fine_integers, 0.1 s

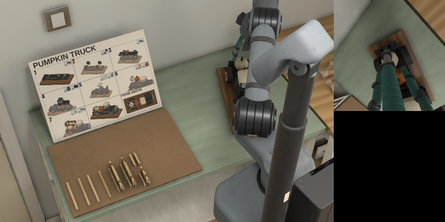R 642 -342 135, 26 0 -97, -21 -98 -6, 59. Base. Camera -516 731 1519, 58 -36 -73, -55 -83 -2
64208,-34223,13538,-30632,3416,-3990,5932,0,0,0

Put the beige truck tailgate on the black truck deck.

64189,-34125,13738,-30629,3418,-3991,9327,-2,-19,0
